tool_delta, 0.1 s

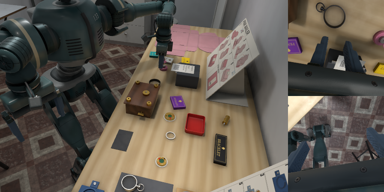R -272 427 397, 0 100 0, -64 0 -77, 110. L 92 526 890, 0 100 0, 18 0 98, 31. Base. Camera 646, 1 63 77, 100 -2 0

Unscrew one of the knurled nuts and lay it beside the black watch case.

R500500500 L502447500501500556500 B500500500
